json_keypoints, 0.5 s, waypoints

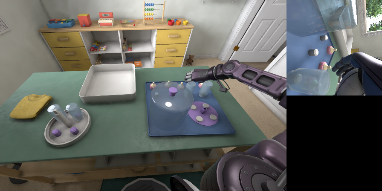R 463 -491 127, 49 -31 -82, 53 85 0, 57, tips 12 5 105, 18 74 106, 3 74 105, -11 74 102, -23 76 92. Base. Head -24 47. Camera 123 -35 545, 62 -27 -73, -40 -92 0
{"arm": {"points": [404.6, -454.1, 225.0, 442.6, -523.3, 126.7, 483.5, -458.2, 126.8], "thumb": [12.3, 4.7, 104.7], "index": [17.9, 74.4, 105.6], "middle": [3.2, 74.0, 105.5], "ring": [-10.7, 74.3, 102.1], "little": [-22.9, 75.6, 91.5]}, "base": [0.0, 0.0, 0.000], "head": [-0.413, 0.822]}

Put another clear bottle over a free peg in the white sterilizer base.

{"arm": {"points": [404.9, -453.6, 197.2, 442.8, -522.8, 98.9, 483.8, -457.6, 99.0], "thumb": [12.3, 5.0, 104.7], "index": [17.9, 74.6, 105.6], "middle": [3.3, 73.9, 105.5], "ring": [-10.7, 74.5, 102.1], "little": [-22.4, 74.7, 91.6]}}
